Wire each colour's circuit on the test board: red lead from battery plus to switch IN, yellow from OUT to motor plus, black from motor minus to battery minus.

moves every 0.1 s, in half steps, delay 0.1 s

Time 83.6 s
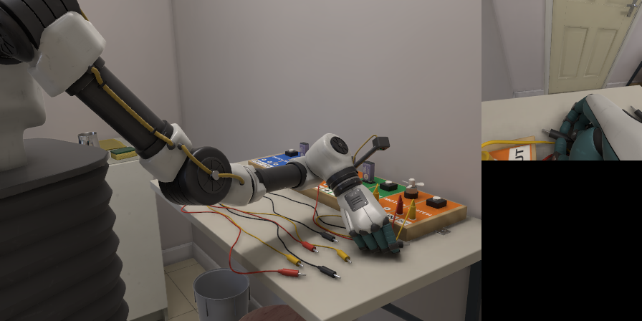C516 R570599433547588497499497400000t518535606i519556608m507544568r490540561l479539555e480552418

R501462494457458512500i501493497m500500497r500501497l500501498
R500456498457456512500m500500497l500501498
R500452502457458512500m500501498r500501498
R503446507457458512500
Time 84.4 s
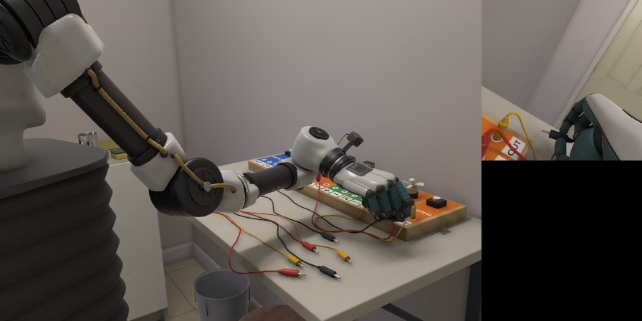C516 R572581433540586469557450435001t518535606i519556608m507545563r490542557l478541551e476556414

R503462529457458512500
R503468537457456514500
R502474543457456514500
R501480547457456512500
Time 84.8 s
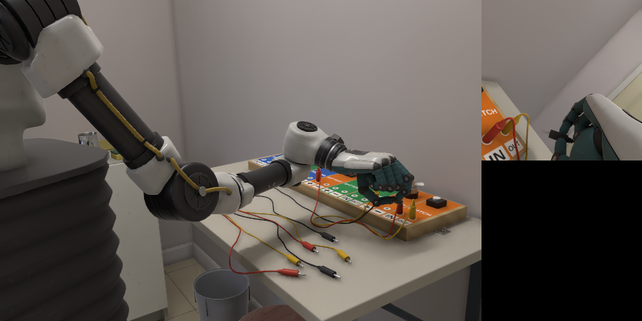C516 R573576439542580458574443465001t518535606i519556608m507545563r490543556l478542551e474557414

R501482549457456512500
R500482551457456512500
R500482551457458512500
R500486551457458512500
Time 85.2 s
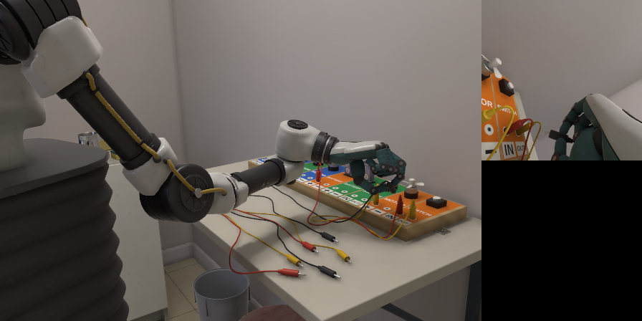C516 R574572448549571450584445505001t518535606i519556608m507545563r490543556l478542551e472558416

R503490547457456514500
R504496542459456514500
R506504532459456514500
R508514524457458512500
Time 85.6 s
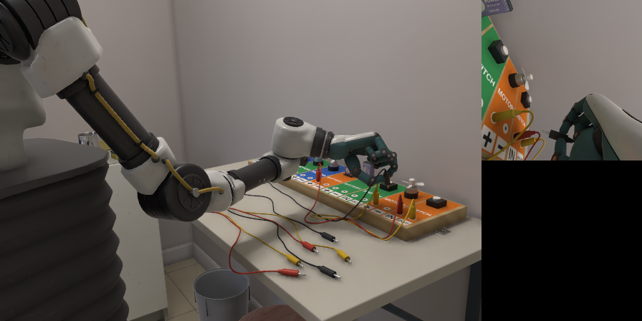C516 R575571457558561446581460542001t518535606i519556608m507545563r490543556l478542551e471558416

R509522518457456512500
R508528514459460512500
R506528513463462511500
R504528511472470509500
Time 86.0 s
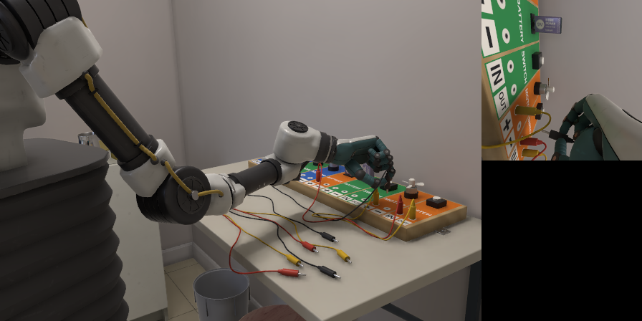C516 R578576460568551447568483571001t518535606i519556608m507545563r490543556l478542551e471559414

R502528509480478506500
R499522504487488504500
R498512500493494503500
R498500500
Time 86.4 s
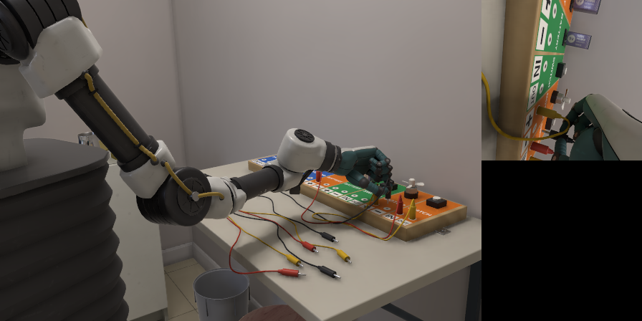C516 R579581462573547450558496581001t518535606i519556608m507545563r490543556l478542551e471559413

hold
hold
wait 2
R496494499
hold
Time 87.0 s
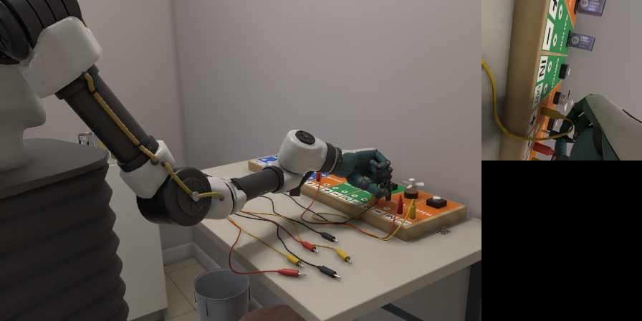C516 R579581462573548451558496582001t518535606i519556608m507545563r490543556l478542551e471559413

hold
hold
R496502501
R497508504498500502500
R497512504
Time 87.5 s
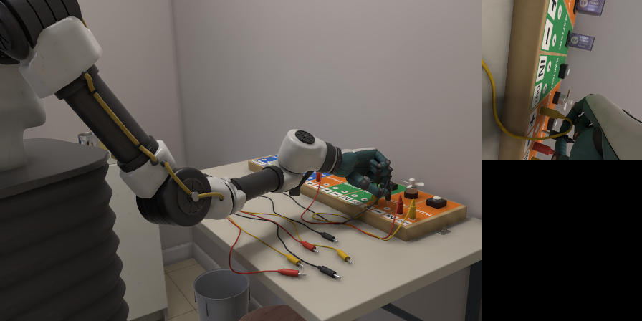C516 R579582462573548450558497582001t518535606i519556608m507545563r490543556l478542551e471559414

R498508502
R496506499
hold
hold
